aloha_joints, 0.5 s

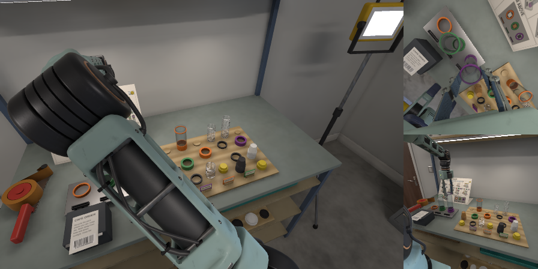R joints -45 43 -43 76 30 71 112, 577 192 205, 0 1 -100, 93 -36 0, 55. Torso joints 396. Base. Camera -1 105 691, 71 -27 -65, -36 -93 0
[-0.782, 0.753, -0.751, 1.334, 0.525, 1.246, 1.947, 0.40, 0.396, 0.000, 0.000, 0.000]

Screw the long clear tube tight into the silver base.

[-0.856, 0.816, -0.907, 1.323, 0.642, 1.300, 2.570, 0.48, 0.396, 0.000, 0.000, 0.000]
